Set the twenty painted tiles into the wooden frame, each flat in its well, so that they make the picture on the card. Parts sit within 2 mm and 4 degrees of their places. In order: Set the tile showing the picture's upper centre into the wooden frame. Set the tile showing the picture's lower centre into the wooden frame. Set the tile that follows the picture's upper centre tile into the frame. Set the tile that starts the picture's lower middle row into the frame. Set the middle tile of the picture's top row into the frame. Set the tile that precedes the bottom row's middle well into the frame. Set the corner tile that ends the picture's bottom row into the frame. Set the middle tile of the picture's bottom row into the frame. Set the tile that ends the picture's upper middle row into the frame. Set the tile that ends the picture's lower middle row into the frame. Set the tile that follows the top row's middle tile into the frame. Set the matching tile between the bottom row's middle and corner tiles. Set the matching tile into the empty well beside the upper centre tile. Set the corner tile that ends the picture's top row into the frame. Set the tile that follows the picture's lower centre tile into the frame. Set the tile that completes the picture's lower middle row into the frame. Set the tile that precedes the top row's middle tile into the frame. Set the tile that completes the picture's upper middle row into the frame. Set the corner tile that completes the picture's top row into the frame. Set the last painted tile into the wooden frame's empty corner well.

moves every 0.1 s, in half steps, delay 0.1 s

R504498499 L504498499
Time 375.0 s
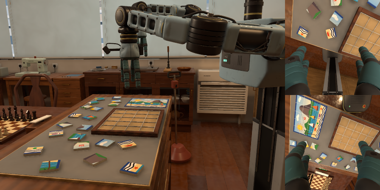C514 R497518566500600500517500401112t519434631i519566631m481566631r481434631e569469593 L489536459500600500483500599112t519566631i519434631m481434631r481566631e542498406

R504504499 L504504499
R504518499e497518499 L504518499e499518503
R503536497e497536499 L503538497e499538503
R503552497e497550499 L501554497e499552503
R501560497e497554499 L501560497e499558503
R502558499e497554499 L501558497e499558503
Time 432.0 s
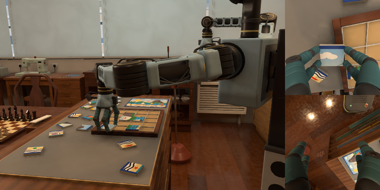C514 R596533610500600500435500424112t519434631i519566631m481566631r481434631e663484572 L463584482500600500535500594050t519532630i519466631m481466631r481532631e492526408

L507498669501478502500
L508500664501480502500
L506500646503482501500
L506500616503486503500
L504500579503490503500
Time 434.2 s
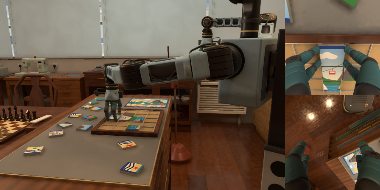C514 R596533610500600500435500424112t519434631i519566631m481566631r481434631e663484572 L464590526500600500518500598050t519532630i519466631m481466631r481532631e493530455

hold
Lt500493499i500511499m500510499r500490499
Lt500501500i500501500m500501500r500501500
Lt500502500i500498500m500498500r500502500
Lt500503500i500497500m500497500r500503500
hold
hold
Lt500502500i500501500m500501500r500501500
Li500501500m500501500r500501500
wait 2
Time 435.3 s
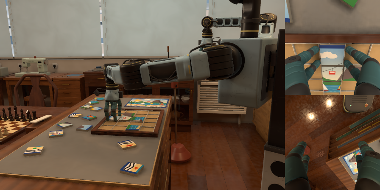C514 R596533610500600500435500424112t519434631i519566631m481566631r481434631e663484572 L464590526500600500518500598058t519537630i519463631m481463631r481536631e493530455

L501492497t500509501i500491500m500491500r500510500
L502486495
L504476486500492500500
L507472472500480500500r500504500
L513472447500456500500
L522476423500432500500
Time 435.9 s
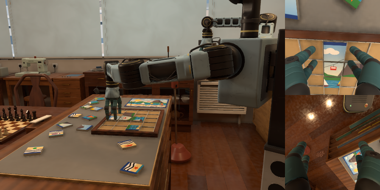C514 R596533610500600500435500424112t519434631i519566631m481566631r481434631e663484572 L465586523500600500511500599075t519546631i519455631m481455631r481546631e492529452

L528486397500410500500
L531492381500396500500
L535498374499390498500e496494372
L536500371499388498500
L538500371499386498500
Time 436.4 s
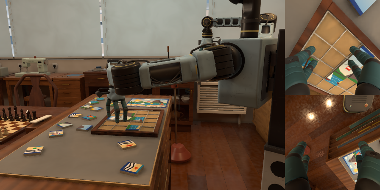C514 R596533610500600500435500424112t519434631i519566631m481566631r481434631e663484572 L471583501499600501444499583075t519546631i519454631m481455631r481546631e489529429

L538500371499384498500
L535502369499384498500
L535504369499386496500
L535506374499390496500
L535506382499394496500
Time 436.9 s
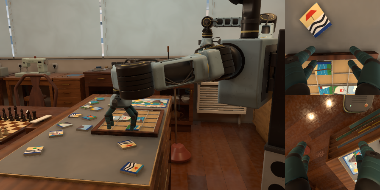C514 R596533610500600500435500424112t519434631i519566631m481566631r481434631e663484572 L479584474499600501401499513075t519546631i519454631m481455631r481546631e495526401

L529508401499412498500
L523508424499432498500
L513508453499458498500
L507506477499478498500
hold
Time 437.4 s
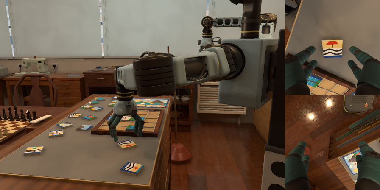C514 R596533610500600500435500424112t519434631i519566631m481566631r481434631e663484572 L484586456500600501408500460075t519546631i519454631m481455631r481546631e507521384

hold
L501500497
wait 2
L504512499t500496500i500505500m500505500r500495500
L504524499
L504534499498500501500t500496500i500505500m500505500r500495500
